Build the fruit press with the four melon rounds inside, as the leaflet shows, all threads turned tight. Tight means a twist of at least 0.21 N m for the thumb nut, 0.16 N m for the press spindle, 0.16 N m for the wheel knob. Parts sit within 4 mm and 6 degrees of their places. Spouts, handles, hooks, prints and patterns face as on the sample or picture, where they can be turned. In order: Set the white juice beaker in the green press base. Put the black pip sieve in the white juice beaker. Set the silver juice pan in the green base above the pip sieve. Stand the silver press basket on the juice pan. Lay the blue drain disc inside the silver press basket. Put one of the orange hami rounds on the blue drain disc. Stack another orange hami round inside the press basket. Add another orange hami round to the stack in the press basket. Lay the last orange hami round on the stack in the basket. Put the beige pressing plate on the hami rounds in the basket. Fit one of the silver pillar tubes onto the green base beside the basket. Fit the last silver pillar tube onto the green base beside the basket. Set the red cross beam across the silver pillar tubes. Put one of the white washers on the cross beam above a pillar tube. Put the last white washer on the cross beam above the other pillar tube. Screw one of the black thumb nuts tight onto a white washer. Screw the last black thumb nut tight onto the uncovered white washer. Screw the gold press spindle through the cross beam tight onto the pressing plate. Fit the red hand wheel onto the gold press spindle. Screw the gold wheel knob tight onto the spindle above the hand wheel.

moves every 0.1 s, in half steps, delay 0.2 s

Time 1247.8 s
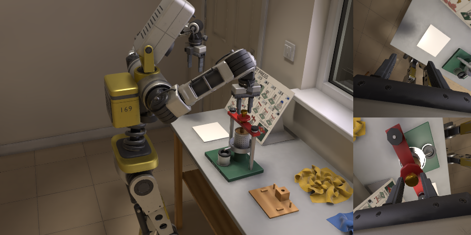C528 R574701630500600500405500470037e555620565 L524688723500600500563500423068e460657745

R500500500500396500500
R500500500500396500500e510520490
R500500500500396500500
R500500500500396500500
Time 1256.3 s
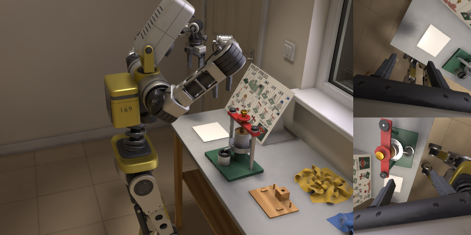C528 R548674621500600500433500426081e544609549 L524688723500600500563500423068e460657745

done
